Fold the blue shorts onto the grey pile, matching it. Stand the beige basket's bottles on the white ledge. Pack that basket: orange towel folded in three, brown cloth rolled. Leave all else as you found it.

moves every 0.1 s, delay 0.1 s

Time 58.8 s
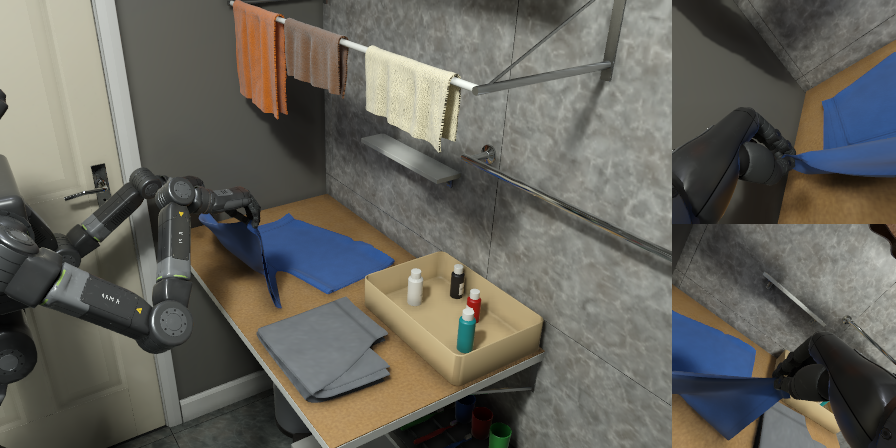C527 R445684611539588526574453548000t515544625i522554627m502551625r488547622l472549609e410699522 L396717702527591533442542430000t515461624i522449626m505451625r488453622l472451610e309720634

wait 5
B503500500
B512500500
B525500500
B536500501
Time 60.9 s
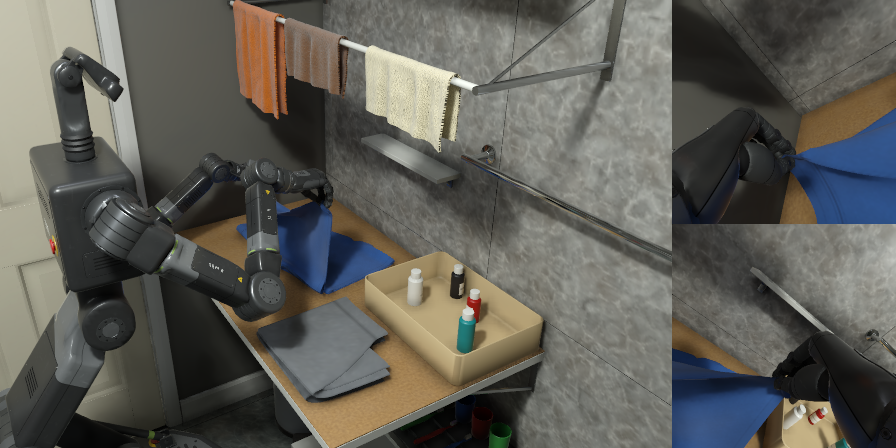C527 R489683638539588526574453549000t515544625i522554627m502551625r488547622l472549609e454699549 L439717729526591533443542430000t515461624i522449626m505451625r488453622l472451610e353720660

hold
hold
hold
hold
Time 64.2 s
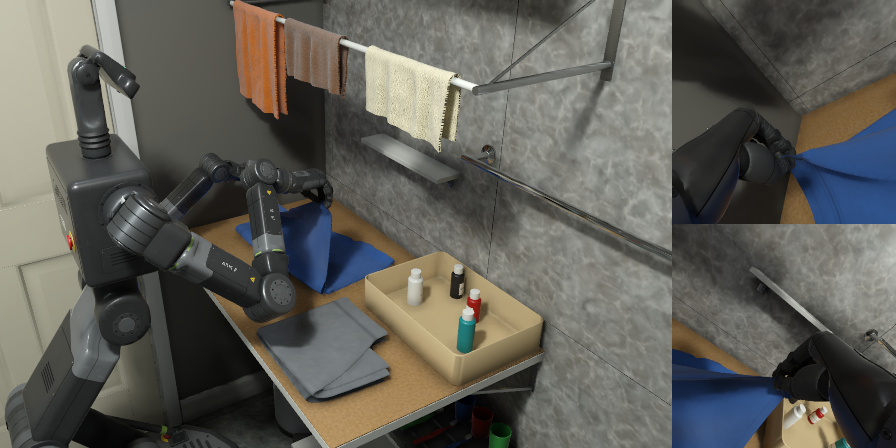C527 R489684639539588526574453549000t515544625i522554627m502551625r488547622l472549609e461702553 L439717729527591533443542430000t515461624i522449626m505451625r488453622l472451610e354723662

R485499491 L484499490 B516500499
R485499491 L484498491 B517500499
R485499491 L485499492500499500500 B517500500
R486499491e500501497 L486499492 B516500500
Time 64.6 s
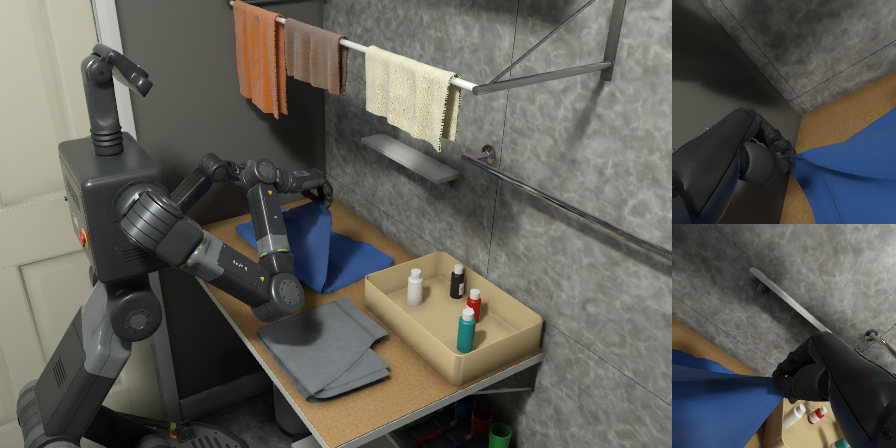C527 R489684638539588526574453549000t515544625i522554627m502551625r488547622l472549609e466704555 L439717729527590533442543430000t515461624i522449626m505451625r488453622l472451610e355725663

R486499492 L486499491 B515500499
R485498492500499500500 L485498491 B515500499
R486499492 L486499492 B514500500
R487499492 L487499493 B514500500
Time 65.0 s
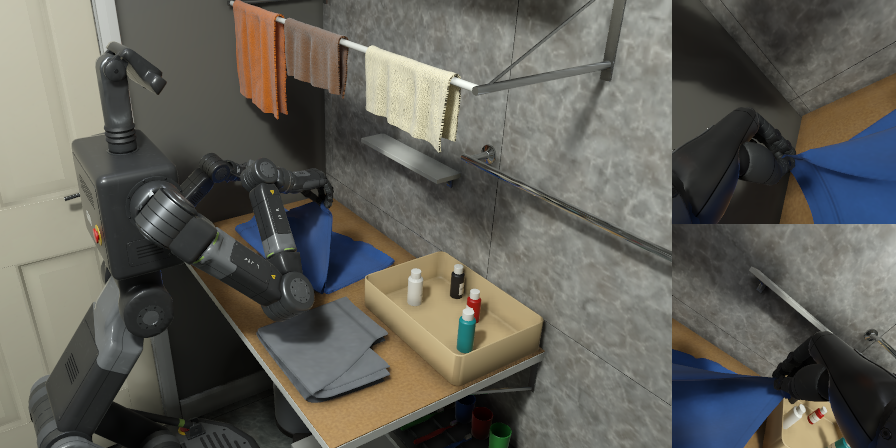C527 R489684639539588526574453549000t515544625i522554627m502551625r488547622l472549609e471705557 L440717729527591533443542430000t515461624i522449626m505451625r488453622l472451610e356726663

R489499493 L488499493 B513500499
R490499494 L489499493 B512499499
R491499494 L490499494 B510499500
R492499494 L492498494 B509500500
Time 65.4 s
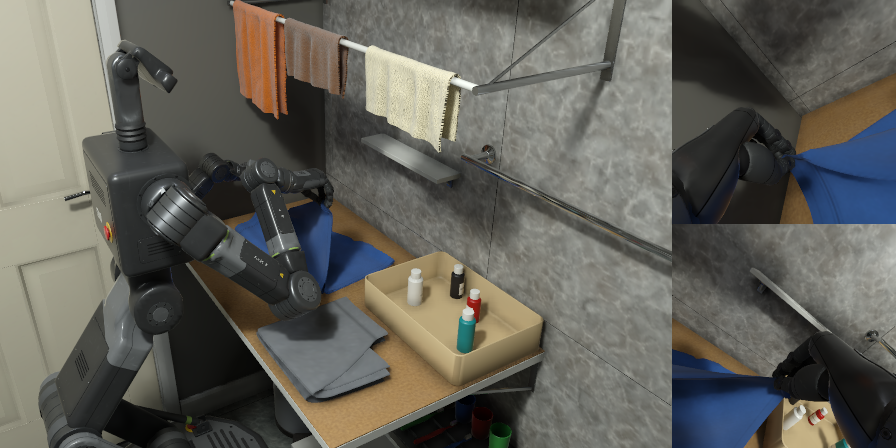C527 R489684639539588526574453549000t515544625i522554627m502551625r488547622l472549609e475706560 L440717729527591533443542430000t515461624i522449626m505451625r488453622l472451610e356726664

R492499495 L493499495 B507500499
R494499497 L494499497 B506500499
R496499497 L496499497 B504500500
R498499498 L498499498 B503500500
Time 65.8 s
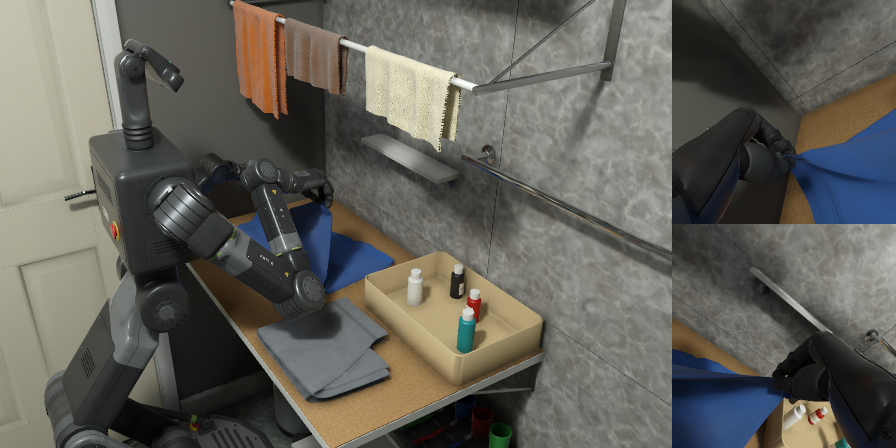C527 R489684638539588526574453549000t515544625i522554627m502551625r488547622l472549609e477706562 L440717729527591533443542430000t515461624i522449626m505451625r488453622l472451610e356726664

hold
hold
hold
hold
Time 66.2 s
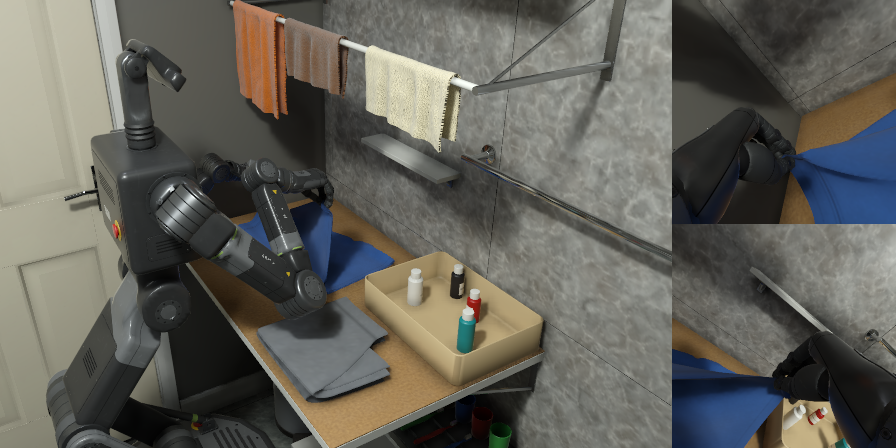C527 R489684639539588526574453549000t515544625i522554627m502551625r488547622l472549609e477707562 L440717729527591533443542430000t515461624i522449626m505451625r488453622l472451610e356726664

hold
hold
hold
hold
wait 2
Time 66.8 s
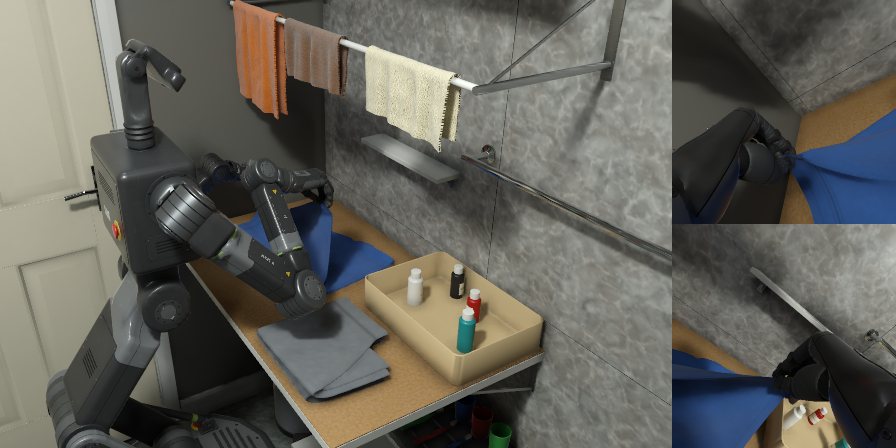C527 R489684639539588526574453549000t515544625i522554627m502551625r488547622l472549609e477707562 L440717729527591533443542430000t515461624i522449626m505451625r488453622l472451610e356726664

hold
hold
hold
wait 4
R507503503499500501500 L503502500499501501500
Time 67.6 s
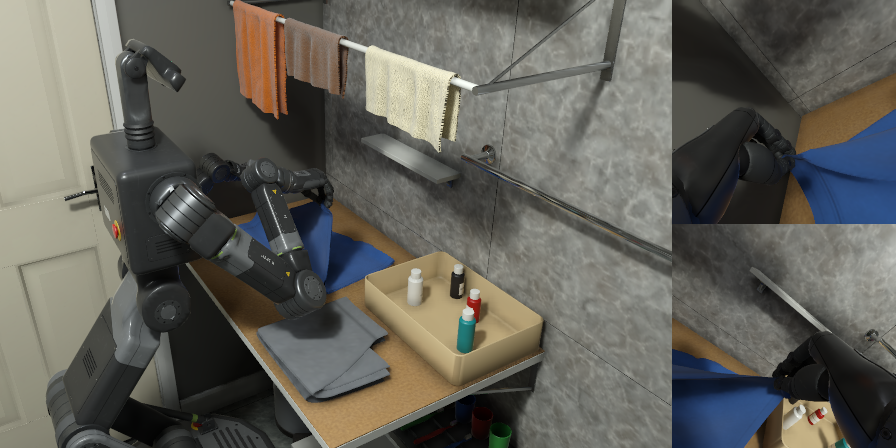C527 R489684639539588526574453549000t515544625i522554627m502551625r488547622l472549609e477707562 L440717729527591533443542430000t515461624i522449626m505451625r488453622l472451610e356726664

R514506508499499502500 L505504502498502502500
R519508510499499502500 L507505503497503503500
R519508510499499502500 L507505503497503503500
R518509510498500503500 L507506502497503502500
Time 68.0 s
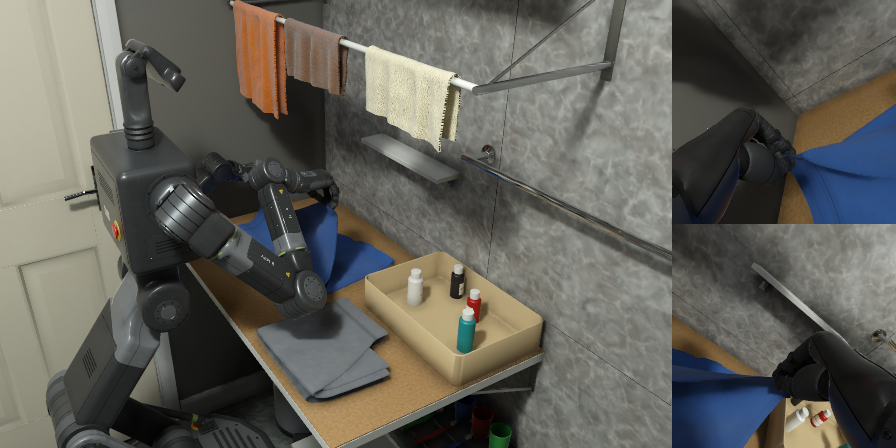C527 R495686642536590525574456550000t515544625i522554627m502551625r488547622l472549609e478706561 L442719730525592529439538431000t515461624i522449626m505451625r488453622l472451610e358725667

R518509510498500503500 L506506502498503502500
R518510510499499502500 L506506503497504503500
R519511510499499502500 L506505503497504503500
R519513510498499503500 L506506503497503503500
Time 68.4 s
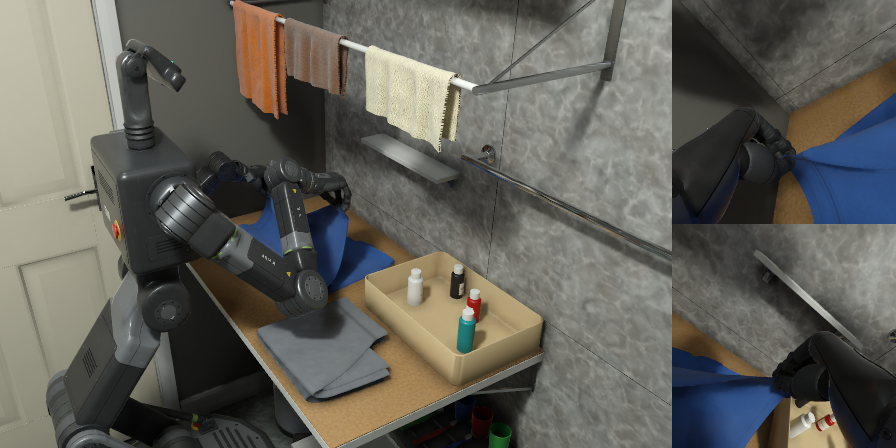C527 R501690646533592523575460552000t515544625i522554627m502551625r488547622l472549609e478706562 L444722731523594525435534432000t515461624i522449626m505451625r488453622l472451610e359725670

R519513511498499503500 L506507502497503503500
R519515511498499503500e504496501 L506507503497504503500
R519515510498499503500 L506507503496504503500
R518516510498500503500 L506507503496504504500
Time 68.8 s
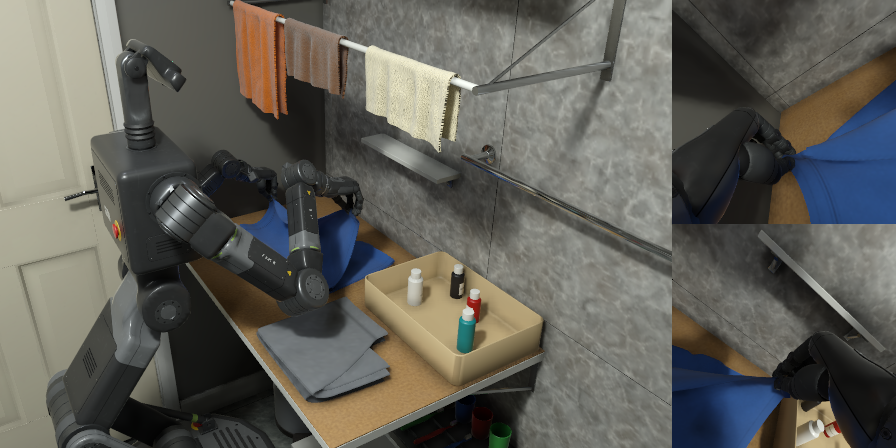C527 R509696651529594520576465554000t515544625i522554627m502551625r488547622l472549609e479705563 L446725732520596519430528434000t515461624i522449626m505451625r488453622l472451610e360723674

R518518510498500504500 L506507502496503505500
R518520511497499504500 L505507502496503505500
R518520510497499504500 L505507502496503505500
R517520510498500504500 L505507502496503505500
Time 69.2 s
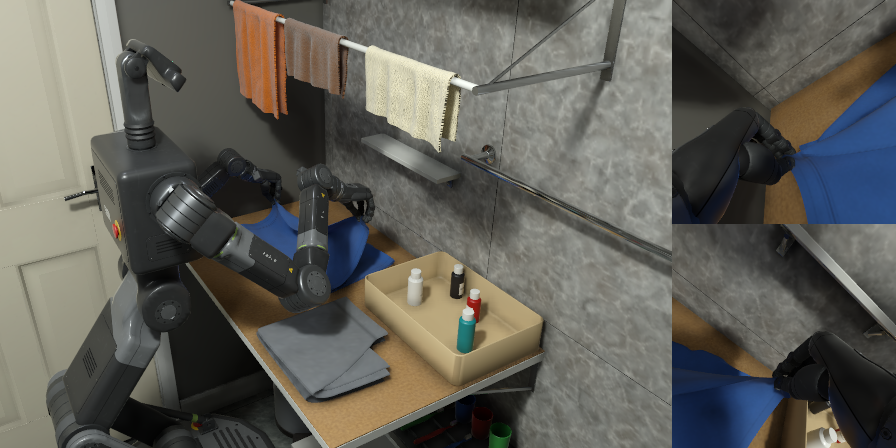C527 R516704656523596516578472556000t515544625i522554627m502551625r488547622l472549609e480704565 L449728734515598513426519436000t515460624i522449626m505451625r488453622l472451610e363722678

R516521509498500504500 L505507502496503505500
R516522509497500504500 L504507502496503505500
R515522508497500504500 L503506502496503505500
R513521508498499503500 L503506501497503505500
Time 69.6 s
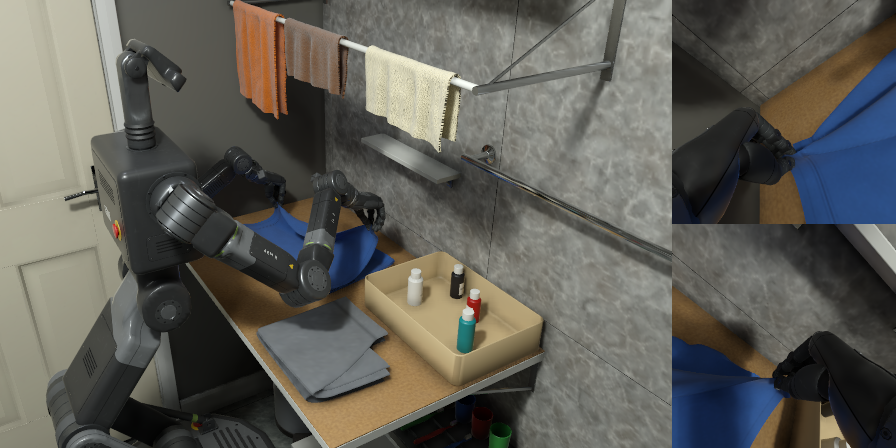C527 R523714660517598512579479558000t515544625i522554627m502551625r488547622l472549609e480702568 L451732735508600506422510439000t515460624i522449626m505451625r488453622l472451610e366720683

R513521507498499503500 L503506501497503505500
R511520506498500504500 L503506500497503504500
R511519506497500504500 L502505501496502504500
R510519505497500504500 L502506501496502505500
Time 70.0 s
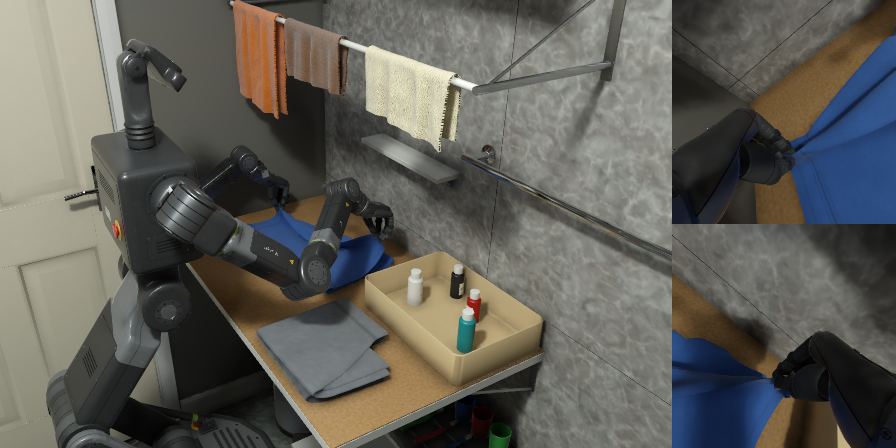C527 R528723664511599508580486559000t515544625i522554627m502551625r488547622l472549609e480701572 L452735735501600501419501442000t515460624i522449626m505451625r488453622l472451610e369718686

R509519505497500504500 L502505501497502505500
R508519504497500504500 L502506500498501505500
R507518504497500504500 L502505500497501504500
R507518504498500504500 L502505499497501504500
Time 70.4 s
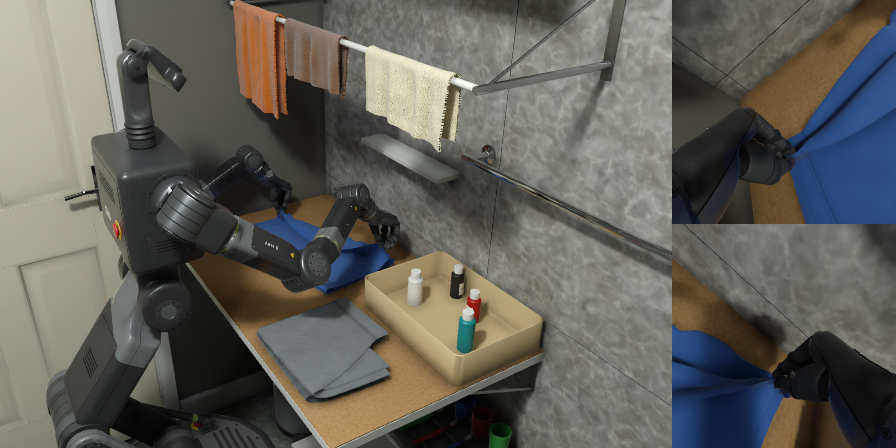C527 R532732666505600503580494559000t515544625i522554627m502551625r488547622l472549609e480698577 L452738736494600496418493444000t515460624i522449626m505451625r488453622l472451610e372716688

R507517503498500504500 L501505500497501504500
R504510502
R501502500
hold
